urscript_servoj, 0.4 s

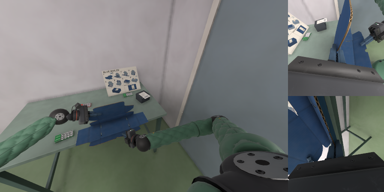R joints 41 50 -84 135 -12 -58 -3, 573 -51 887, 77 43 -47, -52 0 -85, 3. L joints 48 53 -59 117 101 -37 -64, 699 76 1035, 19 -89 -41, -92 -1 -40, 3. Torso joints 751. Base. Camera 143 -32 1527, 75 -31 -58, -38 -93 0
servoj([0.7182, 0.8737, -1.4590, 2.3518, -0.2035, -1.0144, -0.0594]) # right
rq_move(249) # right
servoj([0.8414, 0.9239, -1.0301, 2.0424, 1.7594, -0.6538, -1.1137]) # left
rq_move(249) # left
set_torso([0.751])
set_base([0.000, 0.000, 0.0000])

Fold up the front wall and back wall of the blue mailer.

servoj([0.7742, 0.8695, -1.4580, 2.3560, -0.0367, -1.0396, -0.0876]) # right
rq_move(255) # right
servoj([0.7356, 0.9905, -1.0702, 2.1687, 1.5060, -0.4338, -1.2107]) # left
rq_move(255) # left
set_base([0.000, 0.000, -0.0004])
